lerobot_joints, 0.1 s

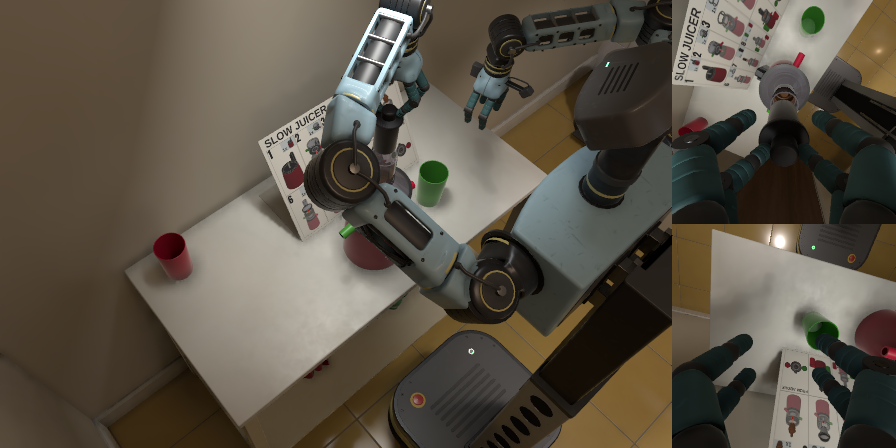R joints 107 62 -110 117 -85 82 130, 425 -238 291, 0 1 -100, -24 97 1, 56, tips 19 -36 131, 19 36 131, -19 36 131, -19 -36 131. L joints 120 23 -90 86 -63 104 -85, 444 63 511, 0 0 -100, -87 -49 0, 50, tips 18 33 131, 19 -33 131, -19 -19 131, -19 20 131. Torso joints 787. Base. Camera -80 660 1337, 40 -35 -85, -65 -76 1
{"right_j1.pos": 107.3, "right_j2.pos": 61.7, "right_j3.pos": -110.1, "right_j4.pos": 117.2, "right_j5.pos": -85.0, "right_j6.pos": 81.5, "right_j7.pos": 129.9, "right_grip.pos": 50, "right_thumb_x.pos": 18.7, "right_thumb_y.pos": -35.9, "right_thumb_z.pos": 131.1, "right_index_x.pos": 18.6, "right_index_y.pos": 36.0, "right_index_z.pos": 130.7, "right_middle_x.pos": -18.6, "right_middle_y.pos": 36.1, "right_middle_z.pos": 131.0, "right_ring_x.pos": -18.6, "right_ring_y.pos": -36.2, "right_ring_z.pos": 130.6, "left_j1.pos": 120.4, "left_j2.pos": 23.5, "left_j3.pos": -90.0, "left_j4.pos": 85.6, "left_j5.pos": -62.7, "left_j6.pos": 103.8, "left_j7.pos": -85.4, "left_grip.pos": 44, "left_thumb_x.pos": 18.4, "left_thumb_y.pos": 32.7, "left_thumb_z.pos": 130.8, "left_index_x.pos": 18.6, "left_index_y.pos": -33.0, "left_index_z.pos": 131.3, "left_middle_x.pos": -18.6, "left_middle_y.pos": -19.2, "left_middle_z.pos": 131.1, "left_ring_x.pos": -18.6, "left_ring_y.pos": 20.2, "left_ring_z.pos": 131.3, "t1.pos": 787.3, "forward.pos": 0.0, "left.pos": 0.0, "turn_left.pos": 0.0}

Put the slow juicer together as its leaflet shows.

{"right_j1.pos": 107.3, "right_j2.pos": 61.7, "right_j3.pos": -110.1, "right_j4.pos": 117.2, "right_j5.pos": -85.0, "right_j6.pos": 81.5, "right_j7.pos": 129.9, "right_grip.pos": 50, "right_thumb_x.pos": 18.6, "right_thumb_y.pos": -35.8, "right_thumb_z.pos": 131.1, "right_index_x.pos": 18.6, "right_index_y.pos": 36.1, "right_index_z.pos": 130.7, "right_middle_x.pos": -18.6, "right_middle_y.pos": 37.2, "right_middle_z.pos": 131.1, "right_ring_x.pos": -18.6, "right_ring_y.pos": -36.9, "right_ring_z.pos": 130.6, "left_j1.pos": 119.7, "left_j2.pos": 23.7, "left_j3.pos": -90.3, "left_j4.pos": 86.6, "left_j5.pos": -63.2, "left_j6.pos": 102.9, "left_j7.pos": -85.0, "left_grip.pos": 44, "left_thumb_x.pos": 18.3, "left_thumb_y.pos": 32.9, "left_thumb_z.pos": 130.8, "left_index_x.pos": 18.6, "left_index_y.pos": -33.0, "left_index_z.pos": 130.8, "left_middle_x.pos": -18.6, "left_middle_y.pos": -0.8, "left_middle_z.pos": 124.1, "left_ring_x.pos": -18.6, "left_ring_y.pos": 1.5, "left_ring_z.pos": 124.3, "t1.pos": 787.3, "forward.pos": 0.0, "left.pos": 0.0, "turn_left.pos": 0.0}
